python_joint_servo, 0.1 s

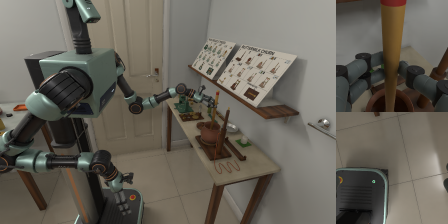R joints -51 10 136 6 -63 93, 241 -250 50, 37 4 -93, 9 -100 0, 126, tips 0 -75 146, 12 74 147, -12 74 147. L joints 19 5 100 22 -51 73, 705 207 299, 91 -24 -35, -26 -97 -2, 10, tips 0 13 144, 12 -13 146, -12 -14 145. Torso joints 759. Base. Camera 407 -735 758, 1 88 -48, 100 1 3
right.servo_j([-0.891, 0.178, 2.374, 0.098, -1.093, 1.616])
right.gripper.move(0.126)
right.move_thumb(0.000, -0.075, 0.146)
right.move_index(0.012, 0.074, 0.147)
right.move_middle(-0.012, 0.074, 0.147)
left.servo_j([0.328, 0.085, 1.749, 0.379, -0.895, 1.278])
left.gripper.move(0.010)
left.move_thumb(0.000, 0.013, 0.144)
left.move_index(0.012, -0.013, 0.146)
left.move_middle(-0.012, -0.014, 0.145)
torso.move(0.759)
base.move(0.000, 0.000, 0.000)

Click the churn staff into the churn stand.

left.servo_j([0.304, 0.082, 1.713, 0.393, -0.839, 1.251])
left.gripper.move(0.000)
left.move_thumb(0.000, -0.013, 0.130)
left.move_index(0.012, 0.010, 0.134)
left.move_middle(-0.012, 0.013, 0.130)
